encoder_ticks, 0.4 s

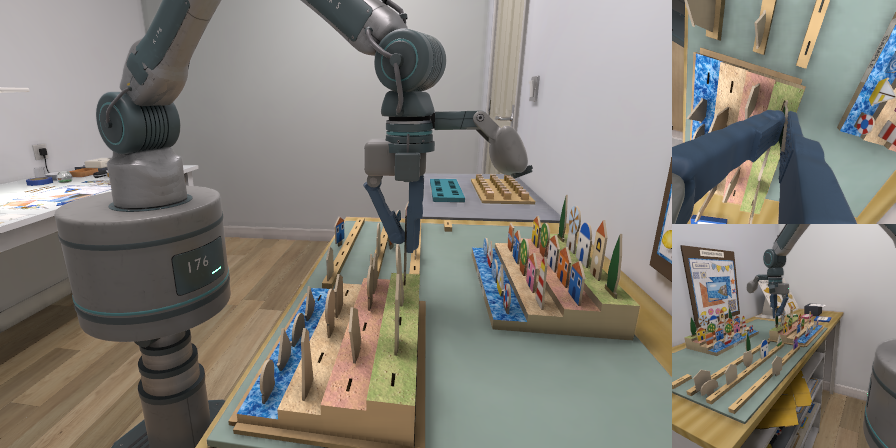R joints 5 40 88 0 51 69, 641 -53 128, 0 0 -100, 96 27 0, 2. Torso joints 170. Base. Camera 822 -616 335, -45 85 -29, 89 46 -3
2104,2505,3053,2047,2632,2837,2,170,0,0,2048

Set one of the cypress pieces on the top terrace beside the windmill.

2103,2507,3055,2047,2629,2838,0,170,0,0,2048
